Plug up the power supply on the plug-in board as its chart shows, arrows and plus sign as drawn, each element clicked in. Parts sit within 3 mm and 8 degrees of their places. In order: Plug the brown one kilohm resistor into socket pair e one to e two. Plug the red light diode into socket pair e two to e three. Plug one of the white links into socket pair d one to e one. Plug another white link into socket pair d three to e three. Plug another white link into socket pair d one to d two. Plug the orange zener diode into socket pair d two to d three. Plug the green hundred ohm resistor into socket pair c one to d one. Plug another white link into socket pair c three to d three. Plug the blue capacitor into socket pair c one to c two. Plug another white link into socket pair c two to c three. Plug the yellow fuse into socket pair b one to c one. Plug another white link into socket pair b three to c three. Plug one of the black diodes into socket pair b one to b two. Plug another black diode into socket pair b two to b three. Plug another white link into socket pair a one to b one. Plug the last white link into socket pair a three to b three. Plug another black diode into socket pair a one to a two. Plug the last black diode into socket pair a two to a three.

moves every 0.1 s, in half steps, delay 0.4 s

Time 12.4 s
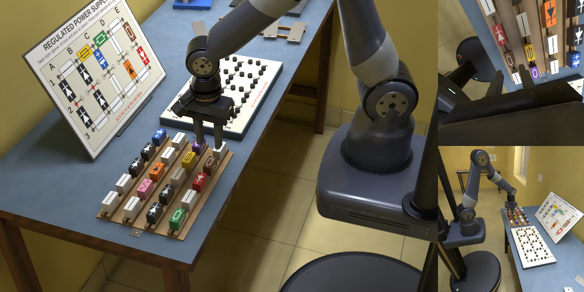C539 R480712510500600500409500542036e539592508

hold
hold
hold
hold
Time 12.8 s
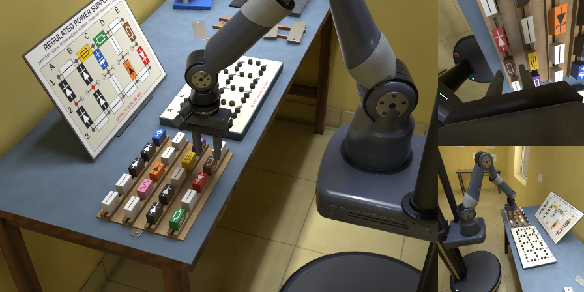C539 R479719509500600500407500537036e534595508

R501498502
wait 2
R503498501
hold
R503500501
R501508502
R503516501
R503530501
R504538498500500500492
R504534498
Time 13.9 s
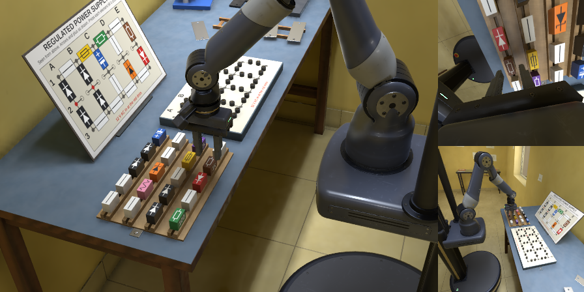C539 R480719509500600500407500537036e534595508

R502522499
R503510501
hold
hold
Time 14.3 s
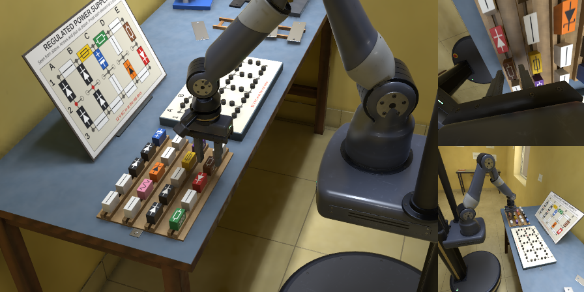C539 R480725509500600500407500537030e529598508

R501498502500500500482
hold
hold
hold
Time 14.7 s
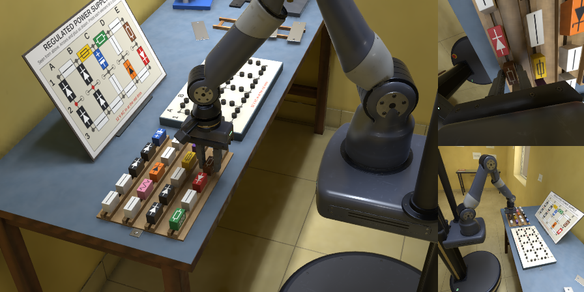C539 R480728508500600500407500537028e527599508

hold
hold
hold
hold
R503498501
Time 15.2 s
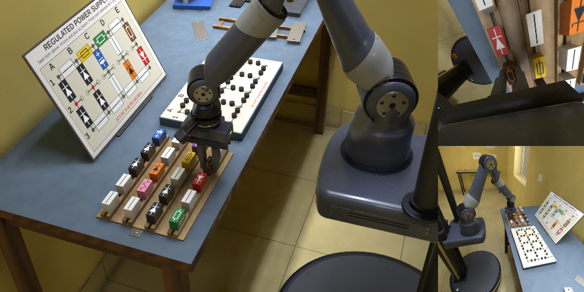C539 R480728508500600500407500537021e527599508

R503488501
R503474501
R501450502
R501432506500502500500
R503422519500506500500
R507426533500512500500
